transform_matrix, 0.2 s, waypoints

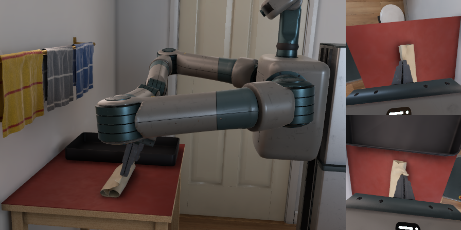R 537 -92 66, 26 0 -97, -97 0 -26, 1. L 541 55 66, 26 0 -97, 97 1 26, 2. Base. Camera 272 1220 539, 10 -97 -23, -99 -11 3
right matrix: 0.002 -0.966 0.257 0.537 -1.000 -0.003 -0.003 -0.092 0.004 -0.257 -0.966 0.066; gripper: 0.001
left matrix: -0.012 0.966 0.259 0.541 1.000 0.012 0.002 0.055 -0.001 0.259 -0.966 0.066; gripper: 0.002
base: 0.000 0.000 0.000

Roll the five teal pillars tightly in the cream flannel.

right matrix: 0.002 -0.960 0.281 0.534 -1.000 -0.001 0.002 -0.091 -0.002 -0.281 -0.960 0.061; gripper: 0.000
left matrix: -0.012 0.958 0.288 0.538 1.000 0.012 0.002 0.055 -0.001 0.288 -0.958 0.061; gripper: 0.001
